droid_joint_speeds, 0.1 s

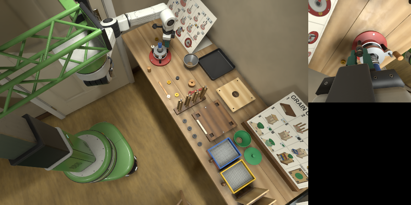R joints -60 68 88 75 -68 -86 33, 843 166 111, 0 0 -100, -74 -67 0, 21. Torso joints 510. Base. Camera 295 -491 1203, 19 32 -93, 80 -60 -4

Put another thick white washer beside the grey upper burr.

[-0.01, -0.03, 0.02, -0.02, 0.03, 0.03, 0.02, 1.00, 0.000, 0.000, 0.000, 0.00]
